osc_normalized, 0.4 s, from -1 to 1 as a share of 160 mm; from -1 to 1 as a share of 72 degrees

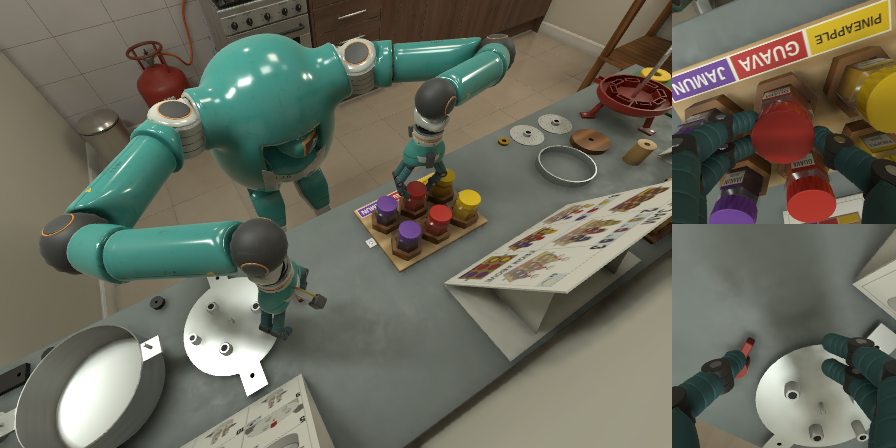R 534 -185 903, -1 0 -100, 61 -79 -1, 62, tips 0 -40 145, 12 38 146, -12 39 147. L 411 209 894, 4 -1 -100, 36 93 1, 40, tips 0 29 145, 12 -28 146, -12 -28 146. Base. Camera 767 -181 1464, -53 24 -82, 49 87 -6

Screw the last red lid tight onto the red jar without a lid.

[0.000, 0.000, 0.000, 0.000, 0.000, 0.000, 0.01, 0.000, 0.000, 0.000, 0.000, 0.000, 0.000, 0.000, 0.000, 0.000, -0.001, 0.000, 0.000, 0.017, -0.005, -0.532, 0.60, 0.000, 0.000, 0.000, 0.000, 0.000, 0.000, 0.000, 0.000, 0.000, 0.000, 0.000, 0.000]
